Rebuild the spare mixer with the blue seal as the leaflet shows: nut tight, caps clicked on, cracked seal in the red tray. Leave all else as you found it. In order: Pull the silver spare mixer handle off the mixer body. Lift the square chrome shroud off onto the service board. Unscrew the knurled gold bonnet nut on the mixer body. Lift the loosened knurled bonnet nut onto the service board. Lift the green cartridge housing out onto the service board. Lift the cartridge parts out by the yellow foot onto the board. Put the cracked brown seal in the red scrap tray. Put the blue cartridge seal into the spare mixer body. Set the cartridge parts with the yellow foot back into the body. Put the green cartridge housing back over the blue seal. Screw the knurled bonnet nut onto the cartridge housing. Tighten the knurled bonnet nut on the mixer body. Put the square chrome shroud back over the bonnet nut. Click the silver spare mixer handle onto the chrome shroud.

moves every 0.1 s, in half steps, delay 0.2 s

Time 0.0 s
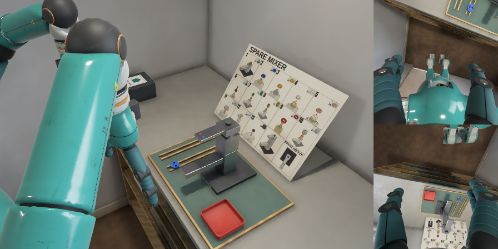C538 R469598340500600500430500571126t500425646i512574647m488574647e460576276 L428608415500600500571500429126t500575645i512426647m488426647e366580442

hold
L500502500
R500502500e501496496 Le499496502
Re502490494 Le497490503
Re505486491 Le496486505
Re506482490 Le495484507
R502502501e506478490 Le493480506
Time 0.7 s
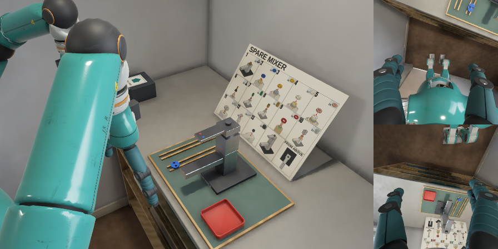C538 R469598340500600500430500571126t500425646i512574647m488574647e460575275 L428608415500600500571500429126t500575645i512426647m488426647e365579443

Re507476488 Le493476508
Re507474488 Le493474508
Re505472487 L500502500e493474508
Re504472489 Le493474506
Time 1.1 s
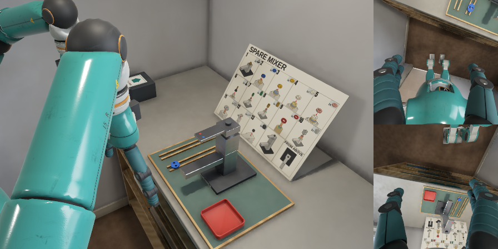C538 R470598340500600500430500571126t500425646i512574647m488574647e461570273 L428608415500600500571500429126t500575645i512426647m488426647e364574444

Re504472489 Le494472504
Re504472491 Le494472504
R500500500e504472491 Le494476504
Re503476493 L500500500e495478502
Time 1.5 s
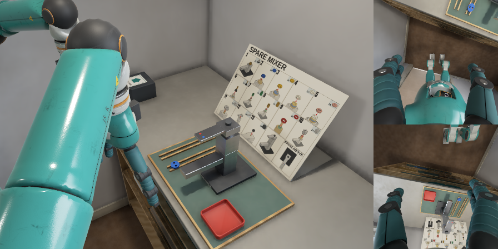C538 R470598340500600500430500571126t500425646i512574647m488574647e462564270 L428608415500600500571500429126t500575645i512426647m488426647e363568445

R500498500e500480494 L500498500e496482500
Re500486496 Le497488501
L498498499
hold
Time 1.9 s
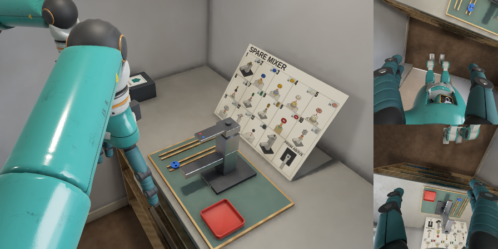C538 R470598340500600500430500571126t500425646i512574647m488574647e463559268 L428608415500600500571500429126t500575645i512426647m488426647e362563446

R500498500
hold
hold
hold
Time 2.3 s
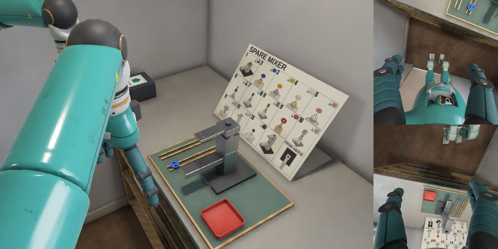C538 R470598340500600500430500571126t500425646i512574647m488574647e463558268 L428608415500600500571500429126t500575645i512426647m488426647e362563446

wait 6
B501499503
B507495514
L502500501 B516489530
B525483546
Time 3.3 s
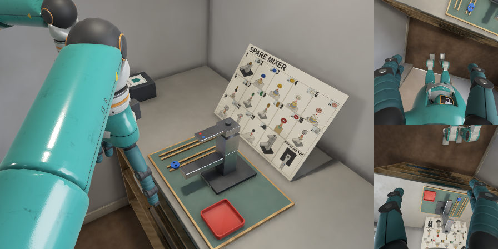C538 R470597340500600500429500571126t500425646i512574647m488574647e463558268 L428608415500600500571500429126t500575645i512426647m488426647e361563446

B530478557
B533477563
B533477563
B530480557
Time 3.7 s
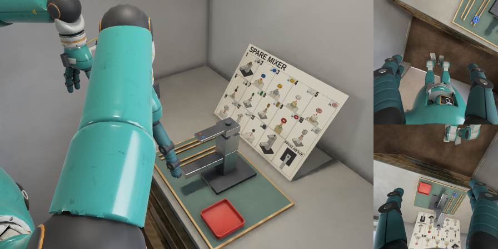C538 R479598356500600500421500561126t500425646i512574647m488574647e481558284 L428608425500600500579500439126t500575645i512426647m488426647e358563447

B524484545
B515489530
B506495513
hold
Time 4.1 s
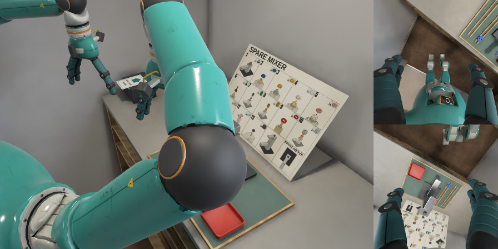C538 R488598380500600500412500547126t500425646i512574647m488574647e502558309 L427608439500600500588500453126t500575645i512426647m488426647e353563449

hold
hold
hold
hold
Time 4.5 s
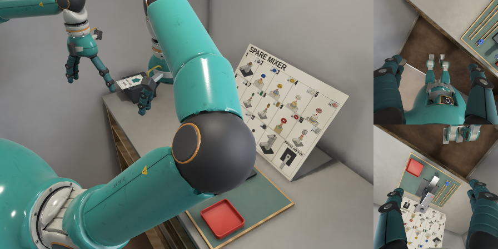C538 R488597383500600500411500545126t500425646i512574647m488574647e505558312 L425608440500600500590500455126t500575645i512426647m488426647e352563449

hold
hold
hold
R504500500500502500500
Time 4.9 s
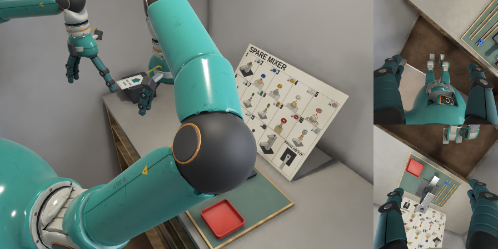C538 R488598383500600500411500545126t500425646i512574647m488574647e505558312 L426608440500600500590500455126t500575645i512426647m488426647e353563449

R511498498502504501500
R517496496504506501500e506508490
R523496496506510502500e506510483
R530496494507512503500e509514482
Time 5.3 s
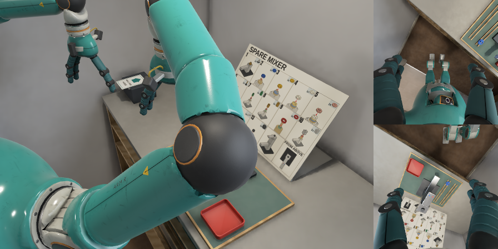C538 R490597383500600501411499546126t500425646i512574647m488574647e506559312 L426608440500600500590500455126t500575645i512426647m488426647e353563449

R537496493507514503500e514520480
R543496493509516505500e516524480
R546500492508518507500e519528479
R549504491508520507500e520532482
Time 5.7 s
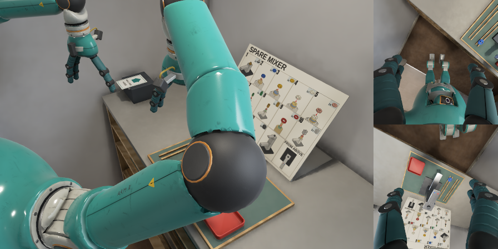C538 R496596381498600506416495554126t500425646i512574647m488574647e508562308 L426608440500600500590500455126t500575645i512426647m488426647e352563449

R550506493508520507500e522534483
R553510495507520509500e524538488
R552516499506518511500e524540492
R549522502506518511500
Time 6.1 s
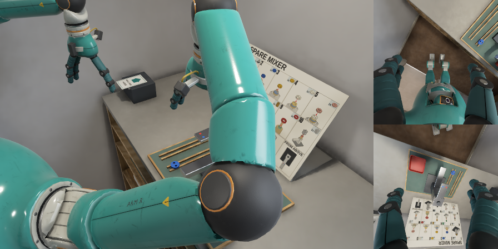C538 R506597380493599513425486565126t500425646i512574647m488574647e512569304 L426608440500600500590500455126t500575645i512426647m488426647e352563449

R547526507505518510500e528544504
R542528512500516511500e527540513
R536532518498512510500e528540522
R529534524498510510500e528540528
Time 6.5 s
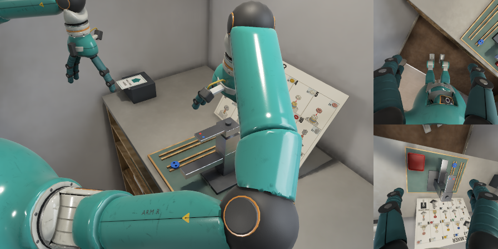C538 R517601381486597519436477573126t500425646i512574647m488574647e518579303 L426608440500600500590500455126t500575645i512426647m488426647e353563449

R525534531497510507500e525536535
R519532535494508504500e522528543
R513530539492506503500e519520546
R507526543493504502500e515514549
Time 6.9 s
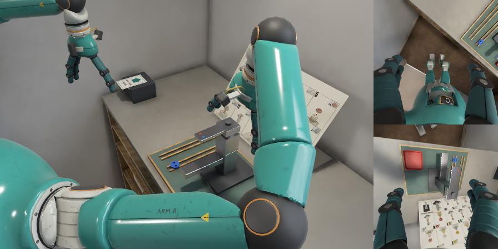C538 R524609386481596519445473579126t500425646i512574647m488574647e524587309 L426608440500600500590500455126t500575645i512426647m488426647e352563449

R502524544492504499500e511508549
R499518542491504496500e507502548
R497512542492502493500e504494551
R496508539491502490500e501492548
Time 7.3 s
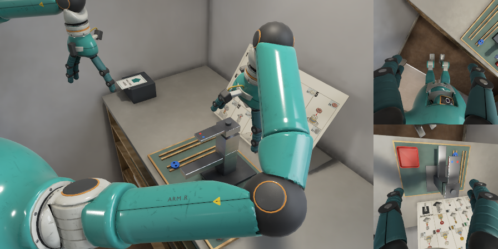C538 R525615395480597514448477582126t500425646i512574647m488574647e528590320 L426608440500600500590500455126t500575645i512426647m488426647e353563449

R495504536491502490500e498488544
R496500533491502490500e495482541
R497498529494502489500e495482536
R497496525494502489500e493482529
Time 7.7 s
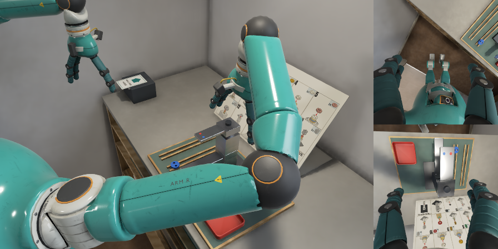C538 R525617403486599507448487584126t500425646i512574647m488574647e528589331 L426608440500600500590500455126t500575645i512426647m488426647e353563449

R497494520495502490500e493482529
R497492518495502490500e493484525
R499494515497502490500e494486517
R498494510498502493500e494486510
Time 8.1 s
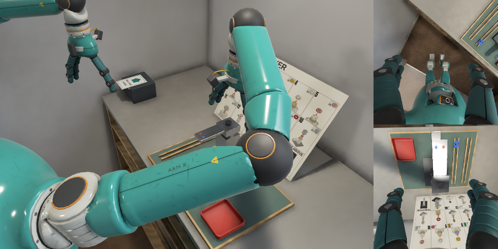C538 R524616409494600502449495586126t500425646i512574647m488574647e527585338 L426608440500600500590500455126t500575645i512426647m488426647e353563449

R498496506498502495500
R499498504
hold
hold
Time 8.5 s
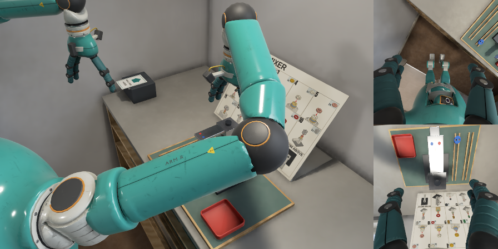C538 R524614411500600500450500587126t500425646i512574647m488574647e526582341 L426608440500600500590500455126t500575645i512426647m488426647e353563449

R501502498t500501500i500499500m500499500
R501512498t500509500i500491500m500491500
R502522501t500512500i500488500m500488500
R502524501t500511500i500489500m500489500
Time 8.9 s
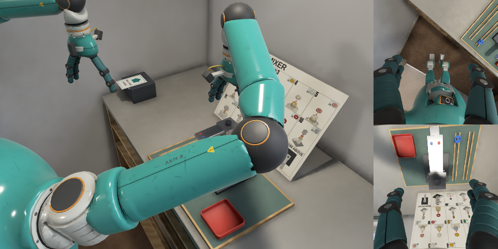C538 R524615411500600500450500587126t500426646i512573647m488573647e526582341 L426608440500600500590500455126t500575645i512426647m488426647e353563449

R500518500t500508499i500490499m500490499
R501512498500498500500t500506500i500489500m500489500
R500506500t500506500i500489500m500489500
R500502500t500506500i500488500m500488500
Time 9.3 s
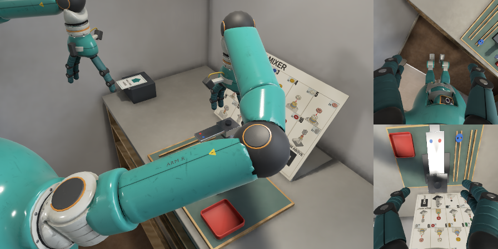C538 R524619411500600500450500587101t500440646i512558647m488558647e526584340 L426608440500600500590500455126t500575645i512426647m488426647e353563449

Rt500507500i500489500m500489500
R500500500t500508500i500489500m500489500
Rt500508500i500495500m500495500
Rt500509500i500496500m500496500
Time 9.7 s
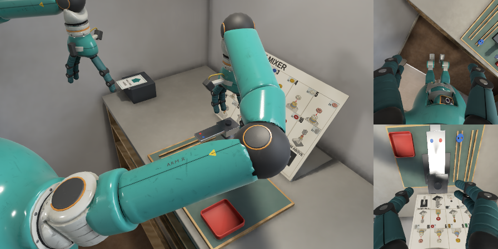C538 R524620411500600500449500586080t500447646i512544647m488544647e526584340 L426608440500600500590500455126t500575645i512426647m488426647e353563449

Rt500509500
Rt500501500i500496500m500496500
Rt500513498i500487498m500487498
Rt500502500i500498500m500498500
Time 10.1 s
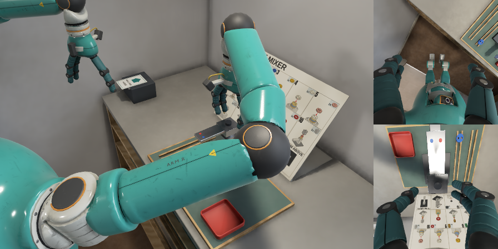C538 R524620411500600500449500586065t500457646i512539647m488539647e526584340 L426608440500600500590500455126t500575645i512426647m488426647e353563449

Rt500502500i500503500m500503500
hold
hold
hold
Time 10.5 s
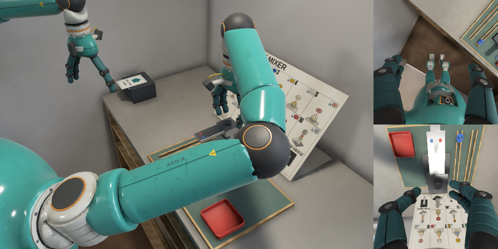C538 R524620411500600500449500586058t500461646i512536647m488536647e526584340 L426608440500600500590500455126t500575645i512426647m488426647e353563449

hold
R497506503
R492514503
R495532502
R500546500
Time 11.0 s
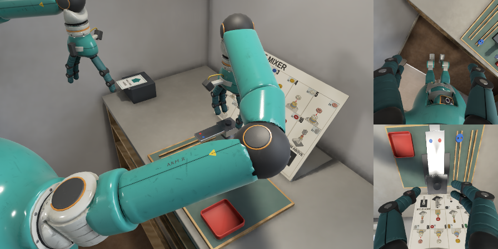C538 R524621411500600500449500586060t500461646i512538646m488538646e526584340 L426608440500600500590500455126t500575645i512426647m488426647e353563449

R500540500
R500522500
R500508500
hold
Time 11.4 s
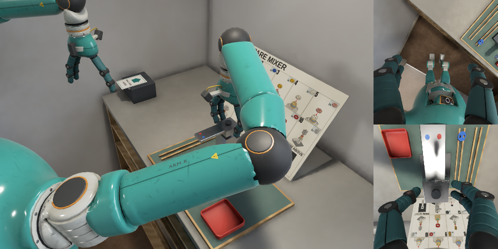C538 R523629412500600500449500586060t500461646i512538646m488538646e527586339 L426608440500600500590500455126t500575645i512426647m488426647e353563449

hold
Rt500504500i500496500m500496500
Rt500505500i500495500m500495500
Rt500505500i500495500m500495500
Rt500505500i500495500m500495500
Rt500505500i500495500m500495500
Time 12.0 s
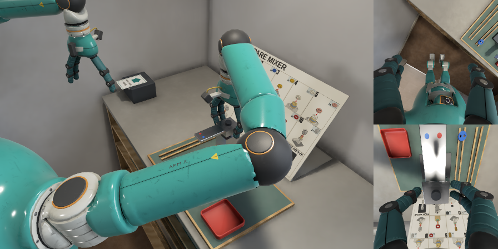C538 R523629412500600500449500586055t500463646i512536647m488536647e527587339 L426608440500600500590500455126t500575645i512426647m488426647e353563449

Rt500505500i500495500m500495500
Rt500505500i500495500m500495500
Rt500507498i500495499m500495499
Rt500521493i500485496m500485496
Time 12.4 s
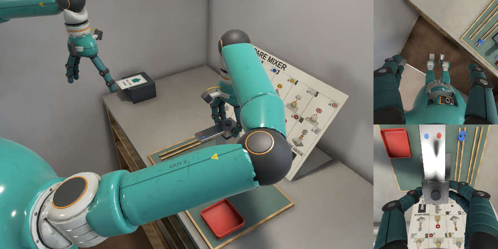C538 R523629412500600500449500586046t500468646i512531647m488531647e527587339 L426608440500600500590500455126t500575645i512426647m488426647e353563449

Rt500533486i500475492m500475492
Rt500535484i500472490m500472490
Rt500535484i500471490m500471490
hold
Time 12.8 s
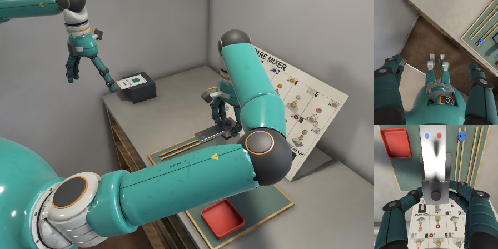C538 R523629412500600500449500586042t500471645i512530646m488530646e527587339 L426608440500600500590500455126t500575645i512426647m488426647e353563449

hold
R500494500t500534485
R500486500
R498480499
R498476499
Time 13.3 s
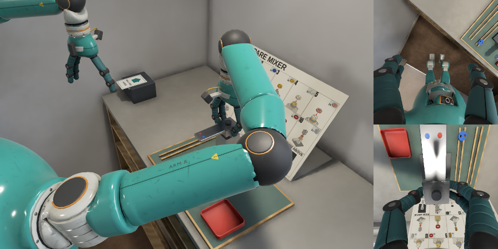C538 R524629412500600500449500586041t500472645i512530646m488530646e527587339 L426608440500600500590500455126t500575645i512426647m488426647e353563449

R500474500
R499466502
R497462507
R495466519
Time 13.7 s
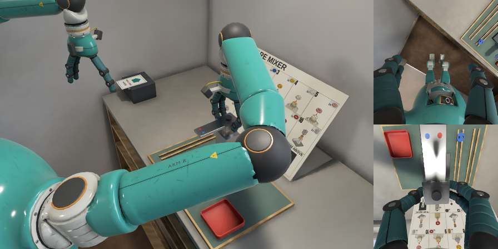C538 R523624412500600500449500586041t500472645i512530646m488530646e527585339 L426608440500600500590500455126t500575645i512426647m488426647e353563449

R490492543e489490539
R486522563
R485546573
R485562573
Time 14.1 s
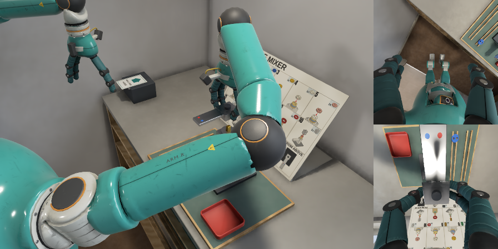C538 R522619416500600500449500586041t500472645i512530646m488530646e525583345 L426608440500600500590500455126t500575645i512426647m488426647e353563449

R485570571
R485574567503500499500
R486576563
R487580561e483528549
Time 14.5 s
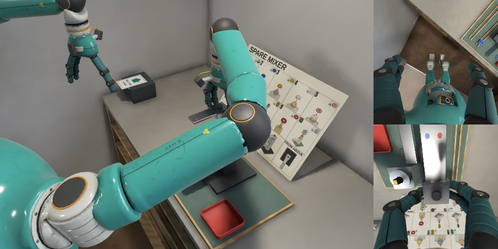C538 R519631432500600499449501586041t500472645i512530646m488530646e523587359 L426608440500600500590500455126t500575645i512426647m488426647e353563449

R488582558
R489584551
R491582539
R493572529
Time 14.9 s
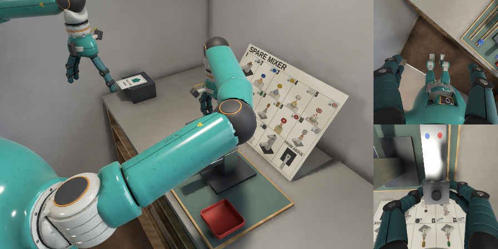C538 R516649446500600500449500586041t500472645i512530646m488530646e519594371 L426608440500600500590500455126t500575645i512426647m488426647e353563449

R496550516
R498528506
R499514502
R499506502
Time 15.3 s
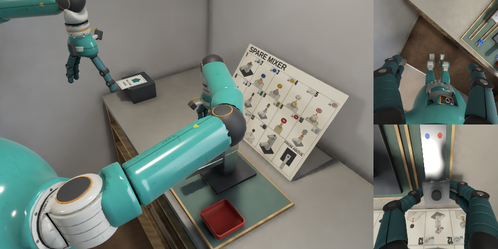C538 R515664452500600500449500586041t500472645i512530646m488530646e517602378 L426608440500600500590500455126t500575645i512426647m488426647e353563449

hold
R500500500
hold
hold
hold
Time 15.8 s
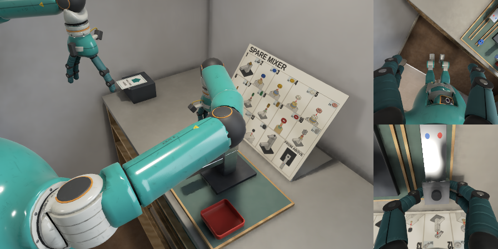C538 R515666453500600500449500586041t500472645i512530646m488530646e517603378 L426608440500600500590500455126t500575645i512426647m488426647e353563449

R499516497499500502500
R499530497499500504500
R499528497e499506502
R500514500t500526490i500477493m500477493
Rt500509498i500492499m500492499
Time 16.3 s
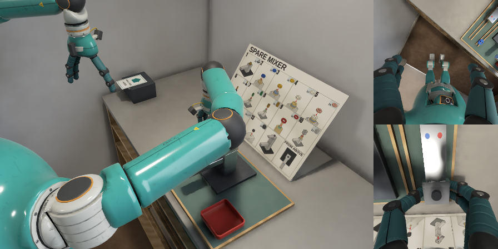C538 R514670452499600500449500586041t500472645i512530646m488530646e517605378 L426608440500600500590500455126t500575645i512426647m488426647e353563449

R500502500t500499500i500501500m500501500
Rt500498500i500502500m500502500
Rt500497500i500503500m500503500
Rt500497500i500504500m500504500
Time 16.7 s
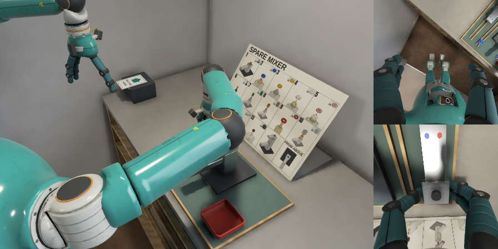C538 R514671452499600500449499586045t500469645i512531647m488531647e517605378 L426608440500600500590500455126t500575645i512426647m488426647e352562449

Rt500492500i500507500m500507500
Ri500505500m500505500
hold
Rt500498501
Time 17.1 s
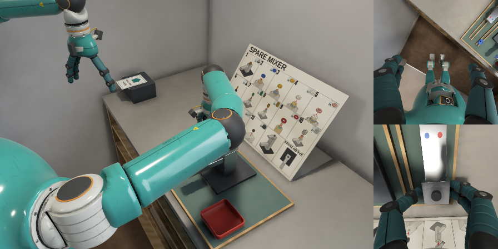C538 R514671452499600500449500586056t500464645i512537647m488536647e517605378 L426608440500600500590500455126t500575645i512426647m488426647e352562449

hold
hold
R500468500
R501436498
R502412490
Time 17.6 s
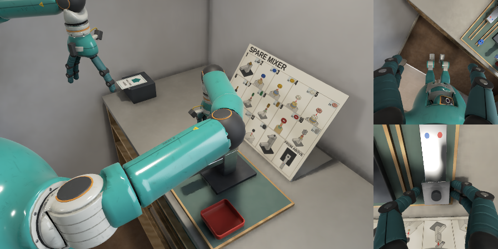C538 R514671452499600500449500586061t500460646i512538647m488538647e517605378 L426608440500600500590500455126t500575645i512426647m488426647e352562449

R503408480
R508406467
R511412455e514454458
R513416443500502500500
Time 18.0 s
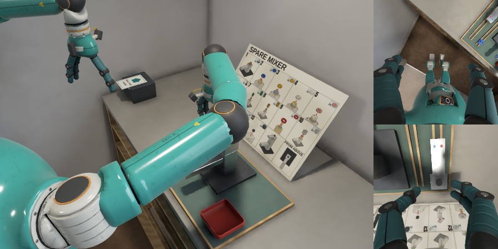C538 R515652449499600500449499586061t500460646i512538647m488538647e517598375 L426608440500600500590500455126t500575645i512426647m488426647e352562449

R514422435
R517430429
R518436425499500497500
R519442422
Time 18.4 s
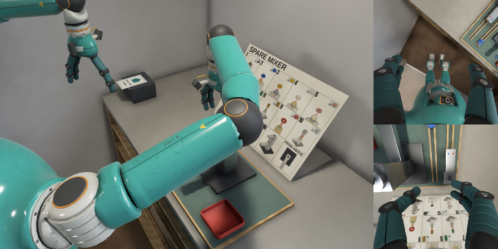C538 R518634436499600501450499587061t500460646i512538647m488538647e521589364 L426608440500600500590500455126t500575645i512426647m488426647e352563449

R518450419500502500500
R518470425
R516486437
R509502461
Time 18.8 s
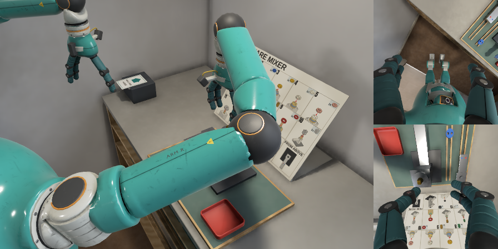C538 R522622419500600501451499587061t500460646i512538647m488538647e525585349 L426608440500600500590500455126t500575645i512426647m488426647e352563449

R502512484
R501512496
R501508498
hold
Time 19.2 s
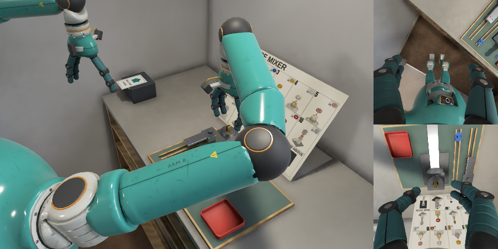C538 R524623412500600501451499587061t500460646i512538647m488538647e527585340 L426608440500600500590500455126t500575645i512426647m488426647e352563449

hold
hold
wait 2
R502522501e500498496
R501544503500498500500
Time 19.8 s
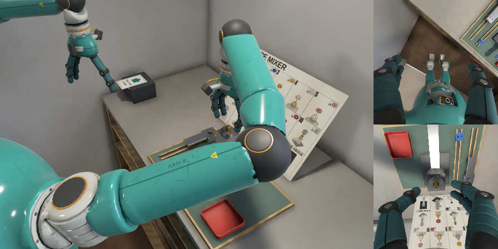C538 R524623412500600500451500587061t500460646i512538647m488538647e527586339 L426608440500600500590500455126t500575645i512426647m488426647e353563449

R500554500
R500554500
R500542500
R500524500
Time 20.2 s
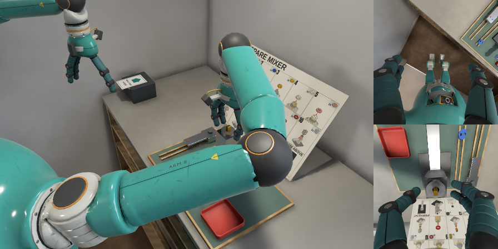C538 R524633412500600500450500587061t500460646i512538647m488538647e527587338 L426608440500600500590500455126t500575645i512426647m488426647e353563449

R500510500
hold
hold
Rt500504500i500496500m500496500
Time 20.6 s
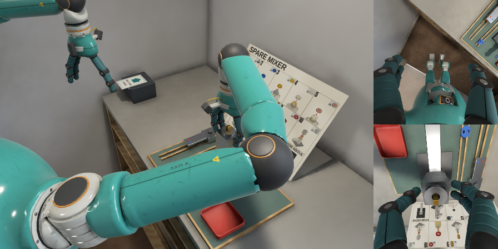C538 R524637412500600500450500587061t500460646i512538647m488538647e528588337 L426608440500600500590500455126t500575645i512426647m488426647e353563449

Rt500505500i500495500m500495500
Rt500505500i500495500m500495500
Rt500505500i500495500m500495500
Rt500506500i500495500m500495500
Rt500506500i500495500m500495500
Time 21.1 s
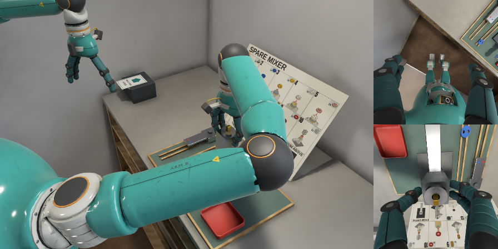C538 R524637412500600500450500587051t500465646i512534647m488534647e528588337 L426608440500600500590500455126t500575645i512426647m488426647e353563449

Rt500506500i500495500m500499500
Rt500505498i500496499m500496499
Rt500513496i500490498m500490498
Rt500521493i500484496m500483496
Rt500522492i500483495m500482495
Rt500523493i500482495m500482495
Rt500522493
hold
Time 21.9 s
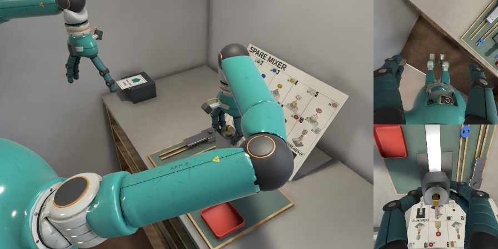C538 R524637412500600500450500587042t500471645i512530646m488530646e528589337 L426608440500600500590500455126t500575645i512426647m488426647e353563449

hold
R500480500
R500462500
R500448500
R500442500
R498434499
